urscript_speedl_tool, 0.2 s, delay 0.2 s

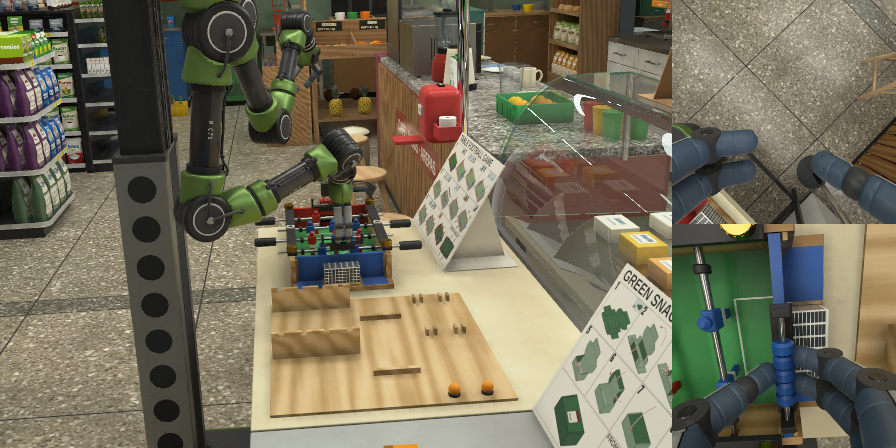R -8 632 1874, 0 100 0, 10 0 -99, 9, tips 0 -13 144, 12 14 146, -12 13 147. L -129 391 2621, -24 94 24, 71 0 71, 36, tips 0 27 129, 12 -26 130, -12 -26 131. Base. Camera 1559, -1 31 95, 100 4 0

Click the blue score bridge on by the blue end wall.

speedl(in_tool([-0.002, 0.000, 0.000, 0.00, 0.00, 0.00]), a=5) # right
rq_move(255) # right
set_thumb([0.000, 0.000, 0.000]) # right
set_index([0.000, 0.000, 0.000]) # right
set_middle([0.000, 0.000, 0.000]) # right
speedl(in_tool([-0.001, 0.002, 0.001, 0.00, 0.00, 0.00]), a=5) # left
rq_move(183) # left
set_thumb([0.000, 0.000, 0.000]) # left
set_index([0.000, 0.000, 0.000]) # left
set_middle([0.000, 0.000, 0.000]) # left
set_base([0.000, 0.000, 0.00])
